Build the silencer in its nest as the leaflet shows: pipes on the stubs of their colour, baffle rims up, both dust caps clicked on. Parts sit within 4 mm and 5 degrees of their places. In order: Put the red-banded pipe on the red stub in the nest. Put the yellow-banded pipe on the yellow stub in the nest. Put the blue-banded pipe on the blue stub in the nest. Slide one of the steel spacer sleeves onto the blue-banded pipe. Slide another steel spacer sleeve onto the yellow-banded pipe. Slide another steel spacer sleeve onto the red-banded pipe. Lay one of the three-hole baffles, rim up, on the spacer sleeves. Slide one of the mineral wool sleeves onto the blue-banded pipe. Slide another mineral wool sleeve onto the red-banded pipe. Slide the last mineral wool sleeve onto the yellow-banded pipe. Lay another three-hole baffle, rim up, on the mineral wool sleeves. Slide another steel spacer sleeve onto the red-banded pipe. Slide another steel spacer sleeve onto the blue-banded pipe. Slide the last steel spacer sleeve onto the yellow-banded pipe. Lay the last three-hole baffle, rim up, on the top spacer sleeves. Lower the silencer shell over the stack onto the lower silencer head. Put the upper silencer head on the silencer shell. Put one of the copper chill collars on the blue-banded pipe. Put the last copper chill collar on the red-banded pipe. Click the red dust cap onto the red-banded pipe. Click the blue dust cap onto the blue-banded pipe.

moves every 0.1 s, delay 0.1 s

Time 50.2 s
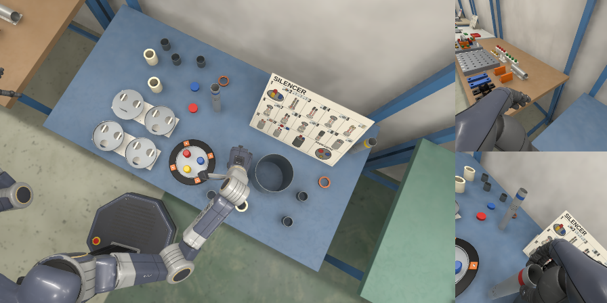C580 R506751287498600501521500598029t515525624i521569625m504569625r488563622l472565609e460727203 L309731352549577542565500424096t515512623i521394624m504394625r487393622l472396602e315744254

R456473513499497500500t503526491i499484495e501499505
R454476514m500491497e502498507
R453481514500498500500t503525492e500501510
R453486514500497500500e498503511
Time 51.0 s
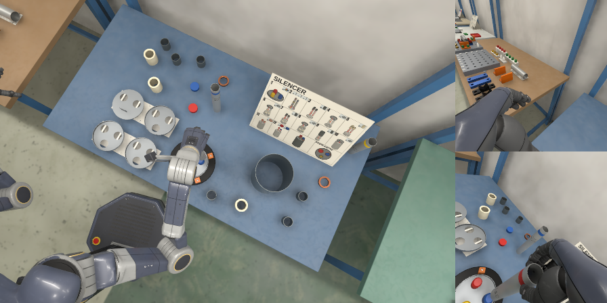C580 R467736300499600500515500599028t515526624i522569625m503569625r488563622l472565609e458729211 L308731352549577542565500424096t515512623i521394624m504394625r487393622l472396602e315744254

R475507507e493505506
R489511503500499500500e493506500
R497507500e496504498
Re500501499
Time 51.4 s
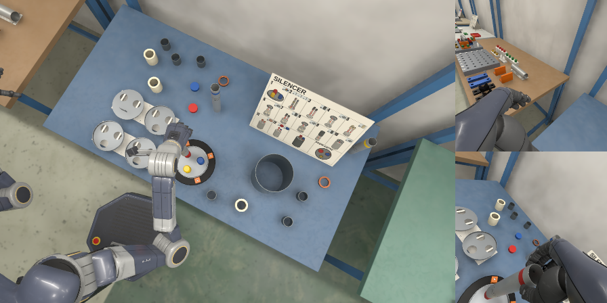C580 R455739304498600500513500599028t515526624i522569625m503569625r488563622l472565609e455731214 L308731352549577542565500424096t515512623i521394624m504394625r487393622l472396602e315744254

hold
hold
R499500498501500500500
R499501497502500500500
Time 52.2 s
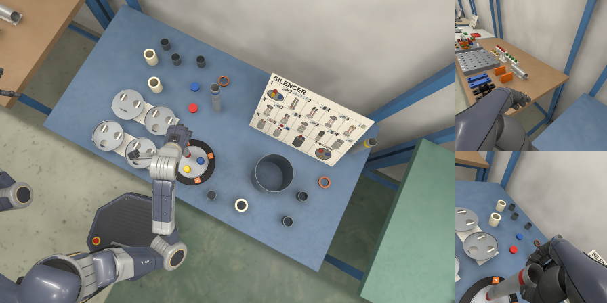C580 R455741303497600502513498599028t515526624i522569625m503569625r488563622l472565609e453733211 L308731352549577542565500424096t515512623i521394624m504394625r487393622l472396602e315744254

R499512500
R499520500500500500500
R499525500
R499523501t501524492i499488497m502489497
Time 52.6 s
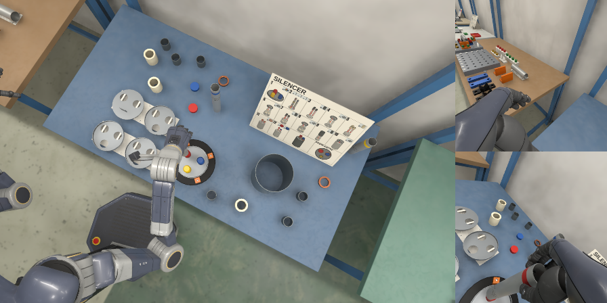C580 R455745303497600504513497599026t516527624i522566624m503570625r488563622l472565609e450735210 L308731352549577542565500424096t515512623i521394624m504394625r487393622l472396602e315744254

R500518500t498521493m502486496r501493498l500498500
R500511499t499511496i500496500m500493499r501497498l500503500
R499505498t498483506i500509503m499506503r500503500
hold
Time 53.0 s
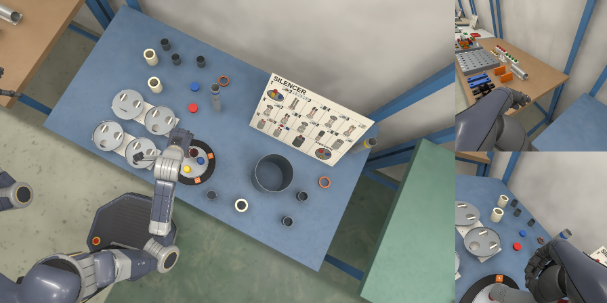C580 R455753304497600503513498599000t516547618i521557622m505558622r488560621l472565609e446738208 L309731353549577542565500424096t515512623i521394624m504394625r487393622l472396602e315744254

Rm500506502
hold
hold
hold
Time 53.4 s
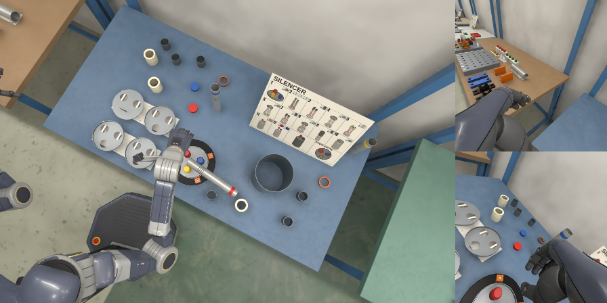C580 R455753303497600503513498599021t515529624i521565625m504565625r488565621l472568609e445738208 L308731352549577542565500424096t515512623i521394624m504394625r487393622l472396602e315744254

hold
R501496499502504502500 L506503494500502502500t500495501i500505501m500506500r500506500l500504502
R503493501503508504500 L513506490500504504500t500489501i500512501m500512500r500512500l500509505
R504491502505511506500 L518508488499505505500t500488501i500513501m500512500r500512500
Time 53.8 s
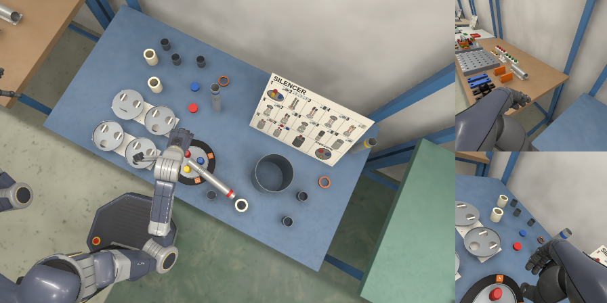C580 R455753304496600504515497599021t515529624i521565625m504565625r488565621l472568609e445739208 L309731352549577541564501423096t515511623i521396625m504395625r487395622l472397603e315744253

R504489502506514508500 L519509487499505505500t500487500i500511500m500512500r500512500l501506503
R505488502506515508500 L516508489500505504500t500488500i500511500m500512500r500512500l501509503
R505488502506515508500 L511505492500504503500t500495500i500502500m500502500r500506500
R504488502506515508500 L506503495t501480499i500510500m500506500r500505500l500508501
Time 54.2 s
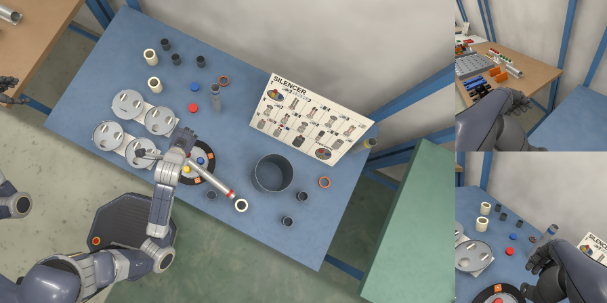C580 R457748305487598514535492593021t515529624i521565625m504565625r488565621l472568609e442740208 L317735347546581537558505419067t515494624i521412626m504412625r488411622l473407608e314746246

R505488503506515508500 L501501498t500497500i500501500m500501500r500503500
R505488503506515508500 Lt501481498i500511499m500508499
R504489502506515508500 Lt499506500i500499500m500502500
R504489502506515508500
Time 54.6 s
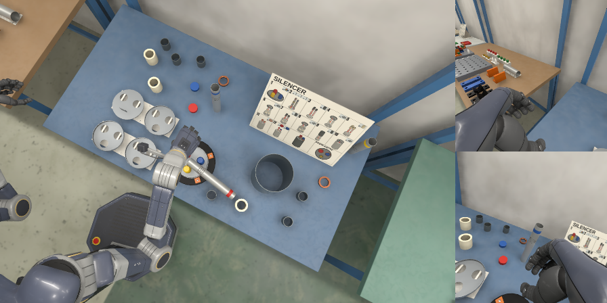C580 R459743307479594527557490581021t515529624i521565625m504565625r488565621l472568609e439741209 L319736346545582536556505418050t516483624i521419626m504416625r488416622l473415609e314746245

R504488502506515508500 Li500496500
R504488502506515508500
R504489502506515508500
R504489502506514508500e501500503
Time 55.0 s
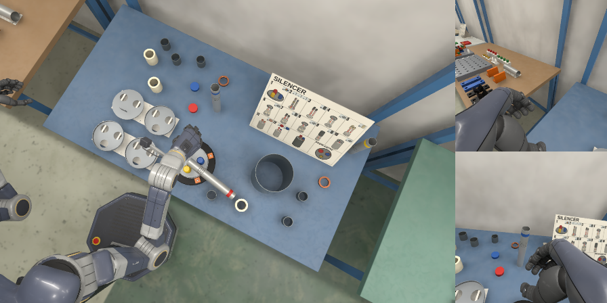C580 R461738309475588541576491565021t515529624i521565625m504565625r488565621l472568609e437742210 L319736346545582536556505418056t515488624i521418625m504417625r488417622l473415609e314746245

R504488502506514508500e502499503
R504489502506514507500
R503490502505513507500
R502492502504511506500
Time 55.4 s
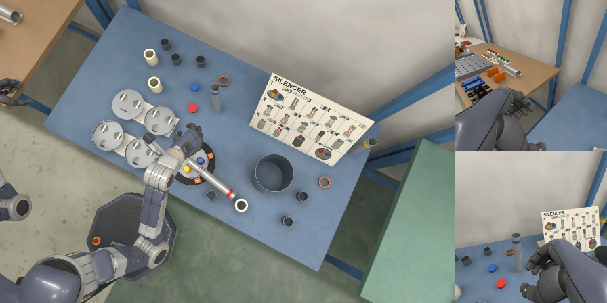C580 R463733311476581554589496546021t515529624i521565625m504565625r488565621l472568609e436742211 L319736346545582536556505418056t515489624i521418625m504417625r488417622l473415609e314746245

R501494501503507503500
R501497500502503501500
R500499499
hold
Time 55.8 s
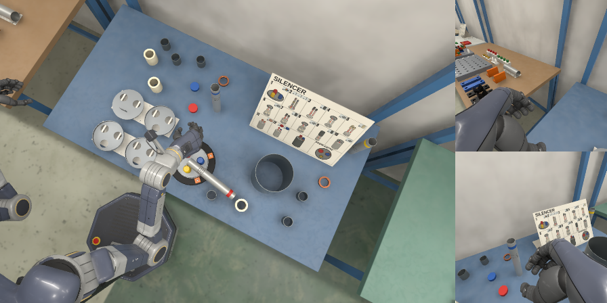C580 R464730312477576560594500535021t515529624i521565625m504565625r488565621l472568609e436742213 L319736346545582536556505418056t515489624i521418625m504417625r488417622l473415609e314746245

R499499499500500500500
R499499499
hold
B503494496
B508482490
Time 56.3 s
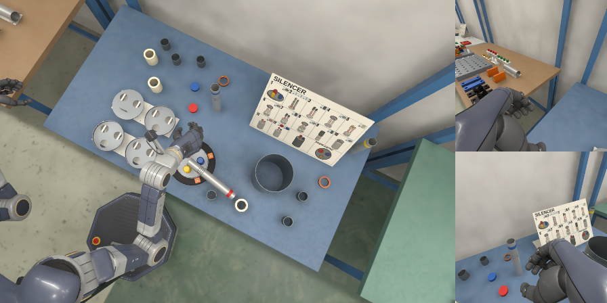C580 R464730312478576560594500535021t515529624i521565625m504565625r488565621l472568609e436742213 L319736346545582536556505417056t515489624i521418625m504417625r488417622l473415609e314746245

B513470483
B518460477
B521452472
B523446469
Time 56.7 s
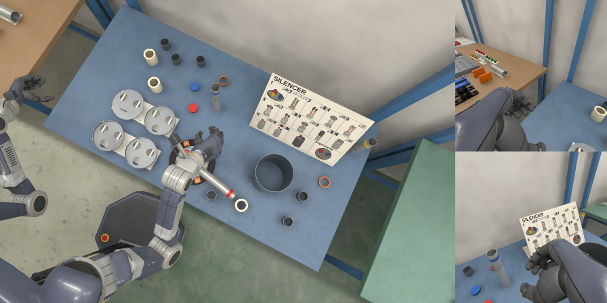C580 R486730308481576562596500529021t515529624i521565625m504565625r488565621l472568609e450742211 L343736350548582533551505414056t515489624i521418625m504417625r488417622l472415609e329746249

B524444467
R497498498500500500500 B523446468
B521450470
B519456474
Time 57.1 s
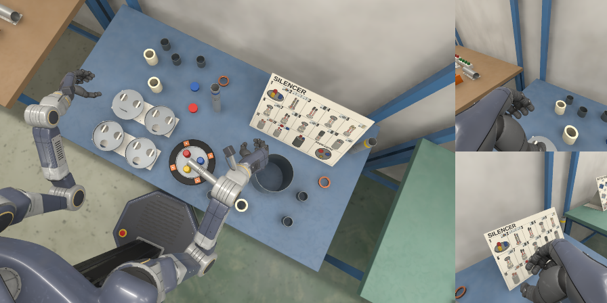C580 R524731298487577563598500520021t515529624i521565625m504565625r488565621l472568609e477742205 L385736353550582528543505410056t515489624i521418625m504417625r488417622l472415609e360746254

B516464479
B511475485
B505488493
hold
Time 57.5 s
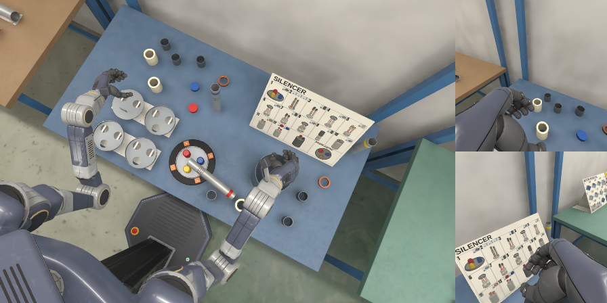C580 R545731289491576564599501514021t515529624i521565625m504565625r488565621l472568609e494742199 L410736353551582525537505407056t515489624i521418625m504417625r488417622l473415609e381746256

hold
hold
hold
hold
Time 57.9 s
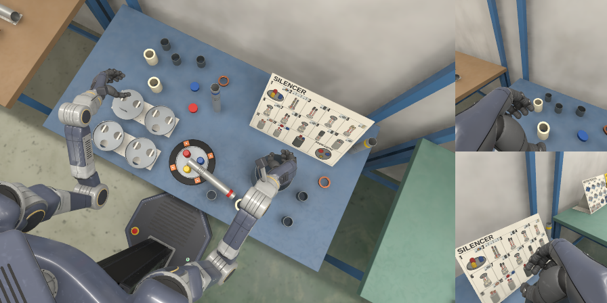C580 R542730290491577564599500514021t515529624i521565625m504565625r488565621l472568609e495742199 L407736353552581525537505407056t515489624i521418625m504417625r488417622l472415609e382746256

hold
hold
hold
hold
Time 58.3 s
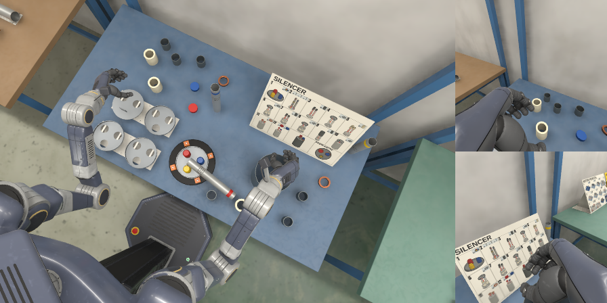C580 R544730290491577564599500514021t515529624i521565625m504565625r488565621l472568609e495742199 L409736353552582525537505407056t515489624i521418625m504417625r488417622l473415609e382746256

L501500499
L513505497500503503500
L526511494500507506500
L536515488501509509500
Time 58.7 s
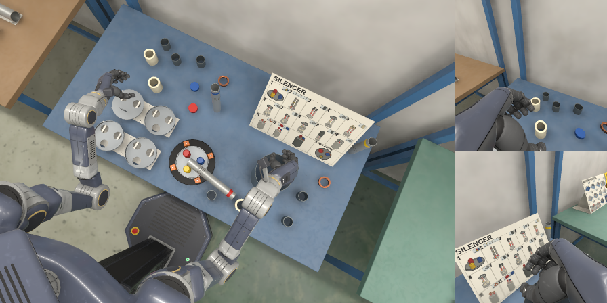C580 R543730290491577564599500514021t515529624i521565625m504565625r488565621l472568609e495742199 L413738353550583524534506406056t515489624i521418625m504417625r488417622l472415609e382746256

L540518483501510510500
L540519477501511510500
L539518472501511510500
L536518469501510510500
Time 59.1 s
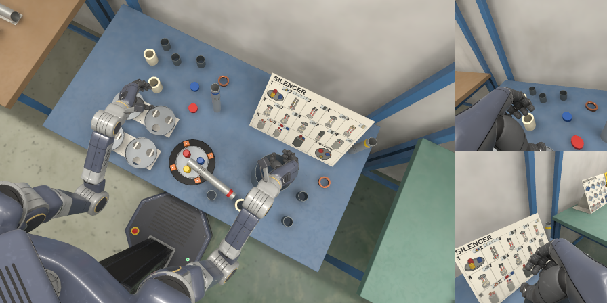C580 R544730290491577564599500514021t515529624i521565625m504565625r488565621l472568609e495742199 L430746344540590518517512402056t515489624i521418625m504417625r488417622l472415609e381747252

L534518466501510510500
L531519464500510509500
L529519462500511509500
L526519460501511510500
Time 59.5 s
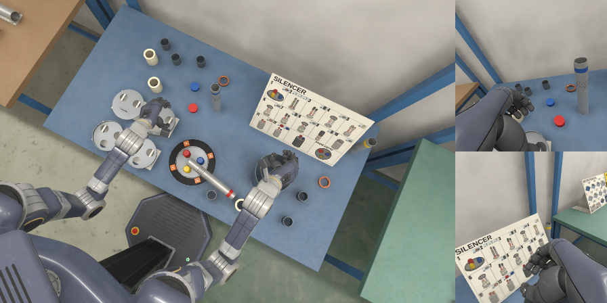C580 R544730290491577564599500514021t515529624i521565625m504565625r488565621l472568609e495742199 L445755329528595513500514401056t515489624i521418625m504417625r488417622l472415609e378748249

L523519458501510510500
L521520457500511511500
L521520458500511511500
L524520460501511510500
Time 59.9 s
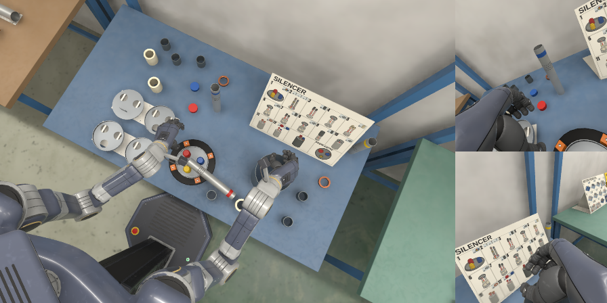C580 R544730290491577564599500514021t515529624i521565625m504565625r488565621l472568609e495742199 L455764310514598511481514403056t515489624i521418625m504417625r488417622l472415609e376748247

L527520461501512510500
L530521463500512511500
L532521465500511511500
L533520466500511511500
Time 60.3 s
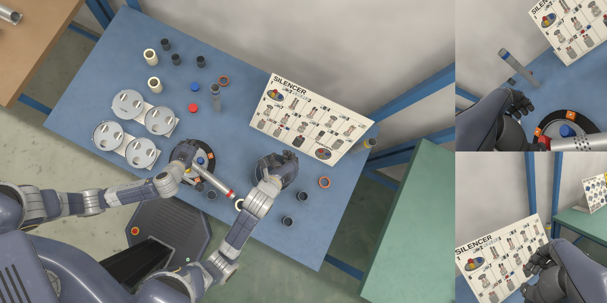C580 R544730290491577564599500514021t515529624i521565625m504565625r488565621l472568609e495742199 L467774293499599511462510408056t515489624i521418625m504417625r488417622l473415609e381747249

L533520466501511511500
L531520467501511510500
L528518469500510509500
L522514476500508507500
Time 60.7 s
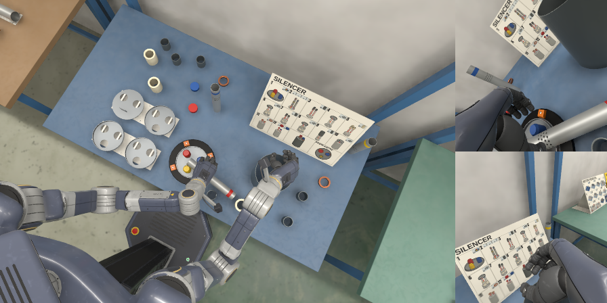C580 R544730290491577564599500514021t515529624i521565625m504565625r488565621l472568609e495742199 L481783278485598514446504416056t515489624i521418625m504417625r488417622l473415609e394744252

L515509483500505504500
L507504491500503502500
hold
hold
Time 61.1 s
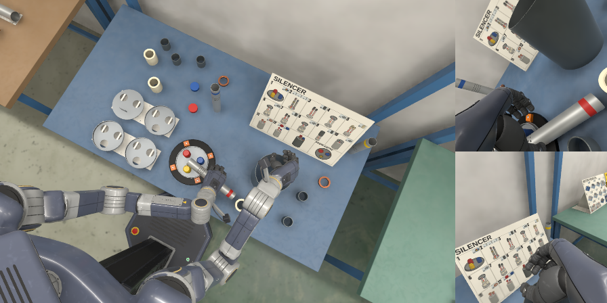C580 R544730290491577564599500514021t515529624i521565625m504565625r488565621l472568609e495742199 L487787272479596516440500420056t515489624i521418625m504417625r488417622l473415609e403741252

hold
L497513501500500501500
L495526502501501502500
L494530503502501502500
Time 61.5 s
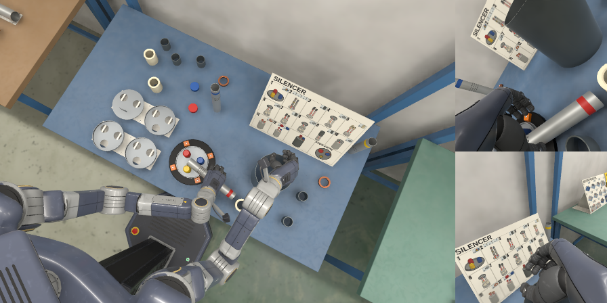C580 R544730290491577564599500514021t515529624i521565625m504565625r488565621l472568609e495742199 L486791273478596516440500420056t515489624i521418625m504417625r488417622l473415609e403741252

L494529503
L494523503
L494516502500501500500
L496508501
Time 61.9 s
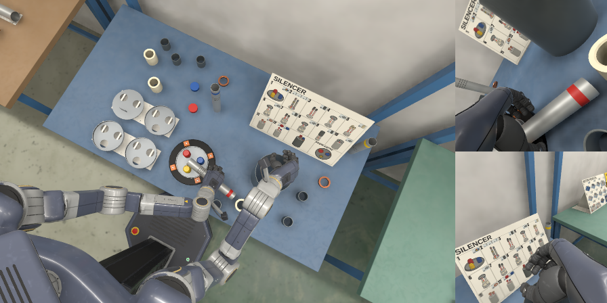C580 R544730290491577564599500514021t515529624i521565625m504565625r488565621l472568609e495742199 L484802274477596518439500421056t515489624i521418625m504417625r488417622l473415609e402742252

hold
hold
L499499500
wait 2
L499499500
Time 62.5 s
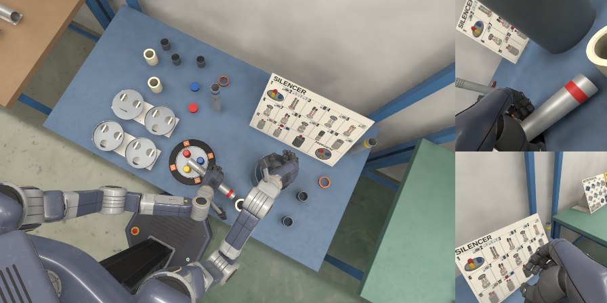C580 R544730290491577564599500514021t515529624i521565625m504565625r488565621l472568609e495742199 L484804274477596518439500421056t515489624i521418625m504417625r488417622l473415609e401742252

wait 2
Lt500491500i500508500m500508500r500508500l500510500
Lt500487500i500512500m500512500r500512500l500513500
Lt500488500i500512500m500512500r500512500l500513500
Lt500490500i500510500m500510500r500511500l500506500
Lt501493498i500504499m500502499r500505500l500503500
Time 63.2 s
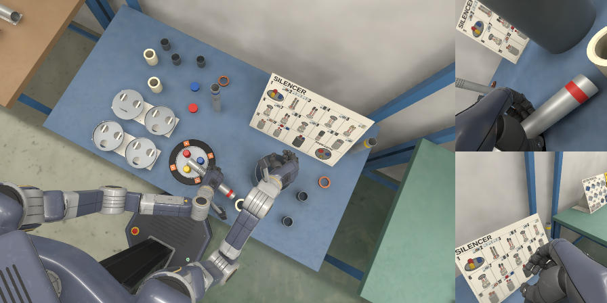C580 R544730290491577564599500514021t515529624i521565625m504565625r488565621l472568609e495742199 L484804274477596518439500421034t515478624i521428625m504428625r488428622l472428609e401742252

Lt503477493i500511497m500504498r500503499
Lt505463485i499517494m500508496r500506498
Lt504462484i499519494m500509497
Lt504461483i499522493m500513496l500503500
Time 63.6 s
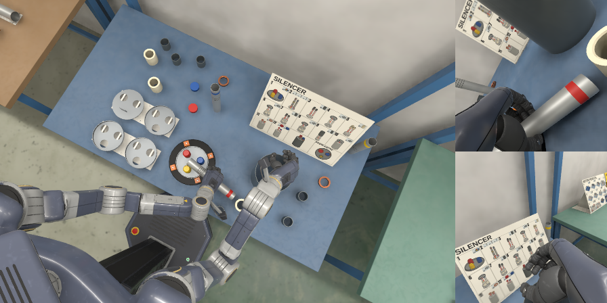C580 R544730290491577564599500514021t515529624i521565625m504565625r488565621l472568609e495742199 L484804274477596518439500421029t515475624i521430625m504430625r487430622l472430609e401742252

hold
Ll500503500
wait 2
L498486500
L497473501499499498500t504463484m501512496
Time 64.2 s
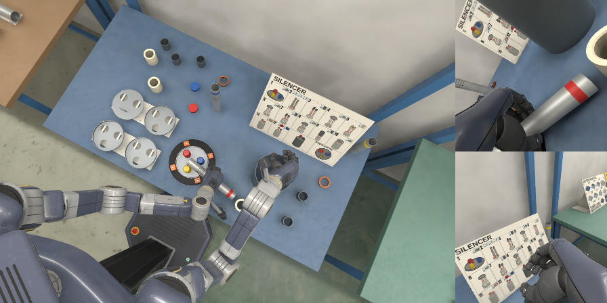C580 R544730290491577564599500514021t515529624i521565625m504565625r488565621l472568609e495742199 L484804274477596518438500421029t515474624i521430625m503430625r487430622l472434609e401742252

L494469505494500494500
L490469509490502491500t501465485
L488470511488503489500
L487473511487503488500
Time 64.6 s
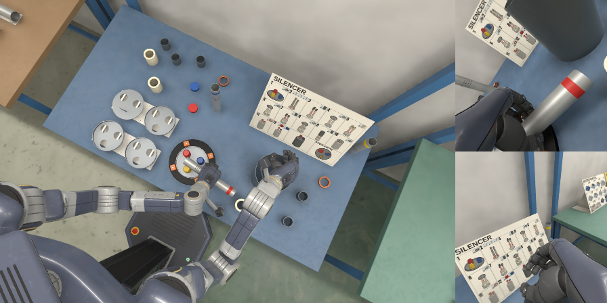C580 R544730290491576564599500514021t515529624i521565625m504565625r488565621l472568609e495742199 L482792277484598510438498422029t517474624i521430625m504430625r487432622l472434609e394745252

L487475512487502488500t500466486i500521493m501511496
L487476512488502489500
L488479511488502489500
L488481511488502488500
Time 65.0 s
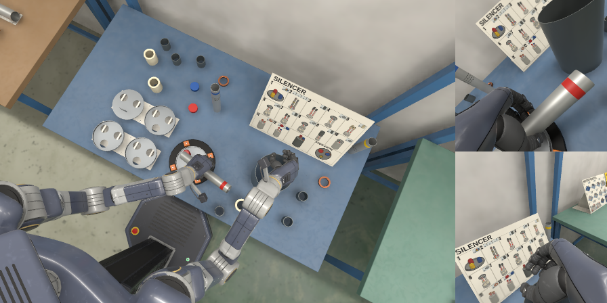C580 R544730290491577564599500514021t515529624i521565625m504565625r488565621l472568609e495742199 L477781281502600491434494425029t516474624i522430625m504430625r487432622l472434609e383747251

L487482512488502488500t500465486r501506498
L486483512487503488500
L487485512487503488500
L488486512487502488500
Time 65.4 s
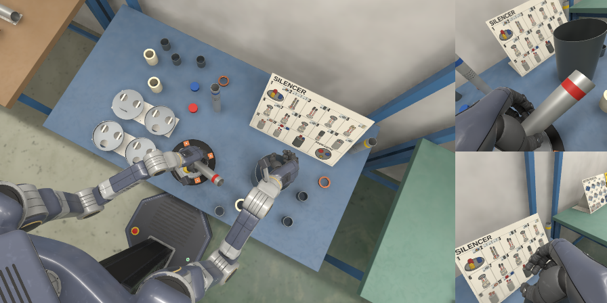C580 R544730290491577564599500514021t515529624i521565625m504565625r488565621l472568609e495742199 L473773286519594471430492429029t515474624i522431625m505430625r487431621l472434609e377748248

L488488511487502488500
L487489511488502488500
L487490511488503489500
L488491511487503489500
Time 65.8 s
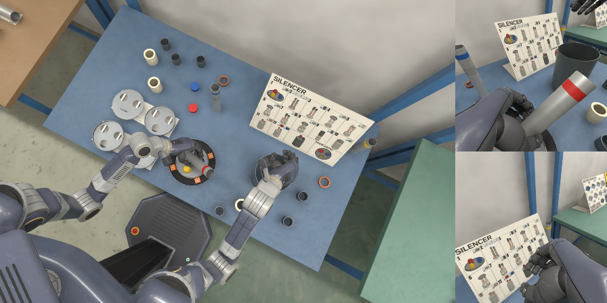C580 R544730290491577564599500514021t515529624i521565625m504565625r488565621l472568609e495742199 L468768291534582453426492433029t515475624i522431625m505430625r487431621l472434609e376748247

L489492511487502488500
L488493511487502488500
L488494511487503488500
L488495511487503488500
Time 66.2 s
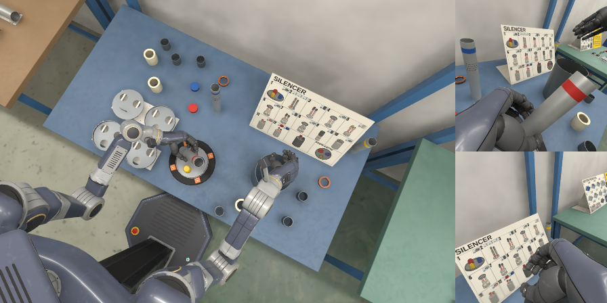C580 R544730290491577564599500514021t515529624i521565625m504565625r488565621l472568609e495742199 L464764295545564437422493438029t514475624i522431625m505430625r487431621l472434609e377748249

L488497510488502488500
L489498510488502488500
L489499510487502489500
L489500511487502489500
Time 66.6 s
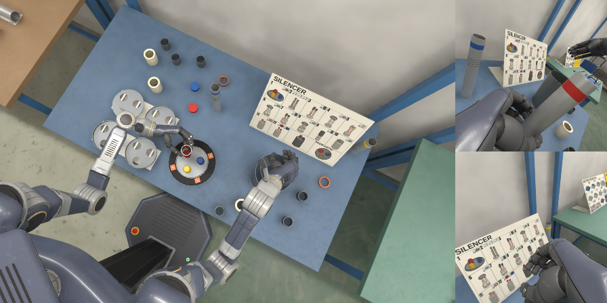C580 R544730290491577564599500514021t515529624i521565625m504565625r488565621l472568609e495742199 L459762300552541425419496442029t514475624i522431625m505430625r487431621l472434609e380747253

L489501509488503489500
L491503508490502490500
L494508505494501494500
L496511501497501497500
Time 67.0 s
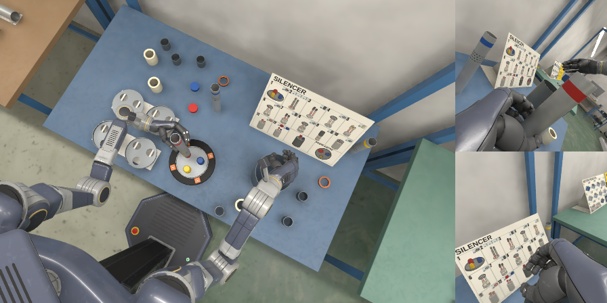C580 R544730290491577564599500514021t515529624i521565625m504565625r488565621l472568609e495742199 L455762304554518418416499445029t514475624i522431625m505430625r487431621l472434609e383746259

L498507500t503465486i498520494r501506498
hold
hold
hold
